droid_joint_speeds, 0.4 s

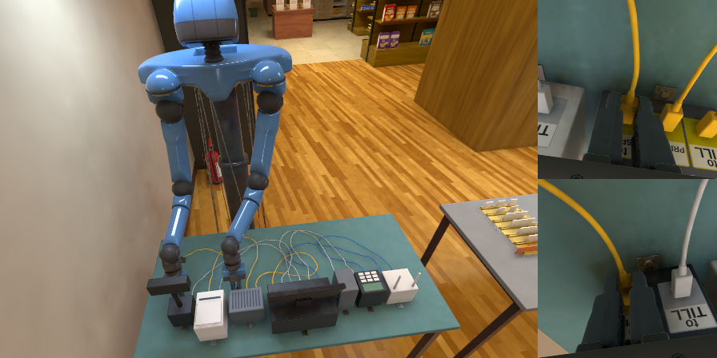R joints 6 14 68 3 -61 -7, 581 -262 48, 36 0 -93, 0 100 0, 11. L joints -28 25 51 -12 -58 33, 581 -14 50, 36 1 -93, 0 100 0, 14. Torso joints 835. Base. Camera 1208 116 1195, -76 5 -64, 10 99 -5

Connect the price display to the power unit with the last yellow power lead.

[0.00, -0.04, 0.10, -0.01, -0.05, 0.01, 1.00, -0.01, -0.06, 0.14, 0.02, -0.06, -0.02, 1.00, -0.001, 0.000, 0.000, 0.000]
